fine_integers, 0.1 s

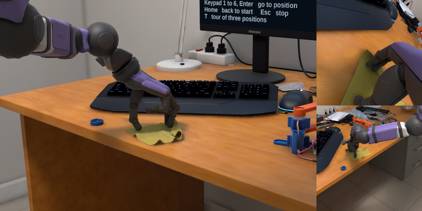R 491 174 15, -2 -3 -100, 92 -40 0, 59, tips 15 12 122, 23 87 122, 6 86 123, -9 32 78, -18 32 70. Camera -297 -702 368, 65 71 -26, 73 -68 -3
49057,17379,1459,26133,17134,-504,5936,1524,1220,12160,2340,8704,12244,637,8609,12273,-850,3170,7798,-1832,3219,7032

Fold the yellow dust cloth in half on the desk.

49182,17283,1256,26132,17123,-515,7525,1607,122,12101,2346,8668,12295,637,9333,12214,-854,3158,7739,-1740,3288,7032
